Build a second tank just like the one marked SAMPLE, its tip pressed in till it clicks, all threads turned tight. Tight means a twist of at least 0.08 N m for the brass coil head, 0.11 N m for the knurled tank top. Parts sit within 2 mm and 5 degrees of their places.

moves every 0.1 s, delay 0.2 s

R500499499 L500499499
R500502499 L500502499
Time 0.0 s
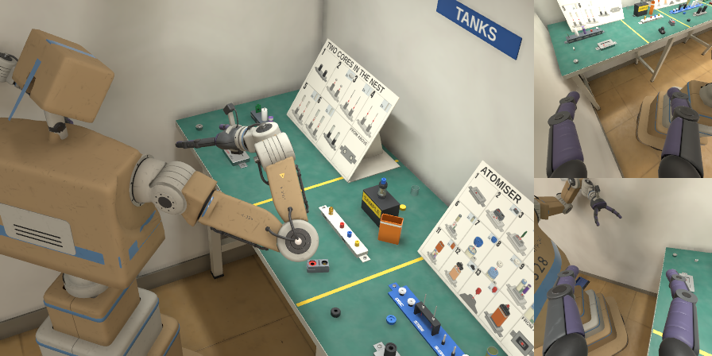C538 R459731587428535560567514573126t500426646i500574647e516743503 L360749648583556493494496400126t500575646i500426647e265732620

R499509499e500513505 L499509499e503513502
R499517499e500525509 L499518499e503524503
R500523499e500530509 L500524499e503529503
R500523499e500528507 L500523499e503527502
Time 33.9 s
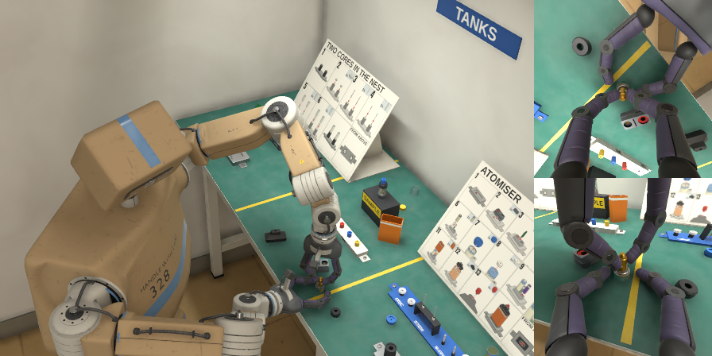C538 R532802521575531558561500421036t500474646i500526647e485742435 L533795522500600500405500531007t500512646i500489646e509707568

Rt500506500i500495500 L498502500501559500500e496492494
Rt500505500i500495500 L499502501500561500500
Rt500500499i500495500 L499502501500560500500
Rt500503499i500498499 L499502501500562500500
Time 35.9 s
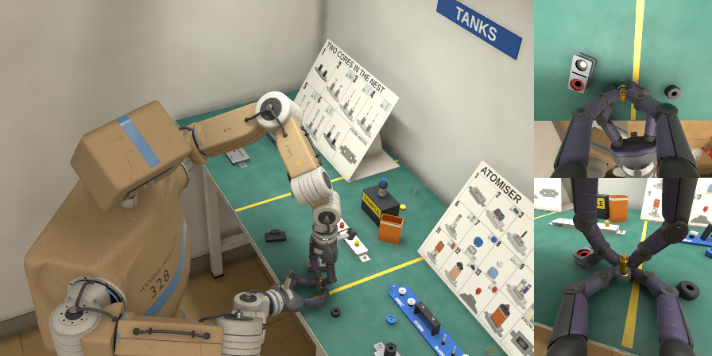C538 R532802521575531558561500421020t500482646i500518647e484742435 L533796522500600500524500403006t500512645i500489646e506701565

L498502499500562500500
L497502499500561500500e502504498
L497502500500561500500
Rt500503499i500495498 L498502500500557500500t500489496i500515494
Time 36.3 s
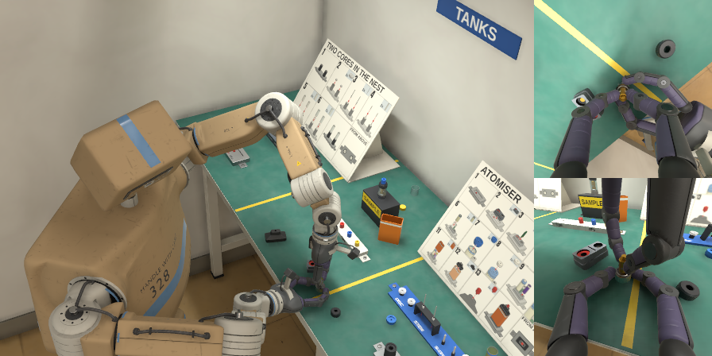C538 R532802521575531558561500421020t500482646i500518647e484742435 L533796522500600500441500419006t500512645i500489646e506701565

Rt500501500i500498500 L498501500501537500500t500496498i500505498
Rt500499500i500501500 L498499500500514500500t500501500i500499500
Rt500497500i500503500 L499498500500503500500t500503500i500497500
Rt500495500i500505500 L499497501500497500500t500505500i500496500
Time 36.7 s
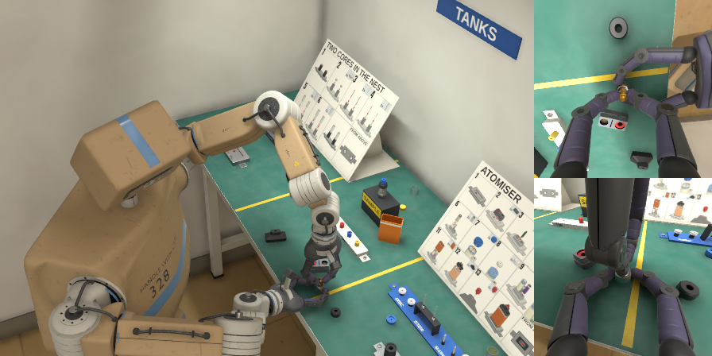C538 R532802521575531558561500421020t500481646i500518647e484742435 L533796522500600500405500469007t500512645i500488646e505699564

Rt500493500i500507500 L499497501500476500500t500506500i500494500
Ri500505500 L499497500500453500500
Rt500498500i500502500 L500498500500442500500i500497501
L500499500500439500500
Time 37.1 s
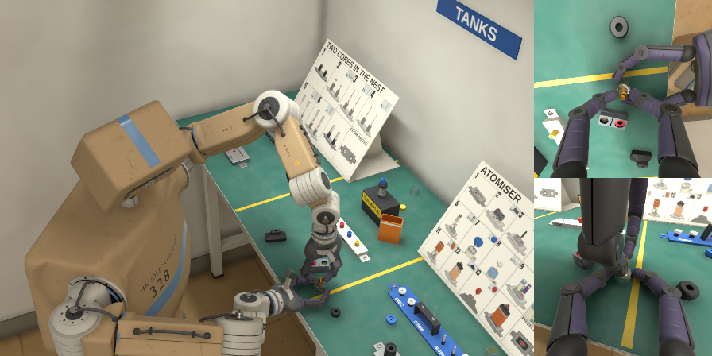C538 R532802521575531558561500421033t500475646i500524647e484742435 L533795522500600500414500450019t500518646i500483646e505700565

L499499501500438500500
L499498501500440500500
L499498501500439500500
L499499501500439500500e504509500
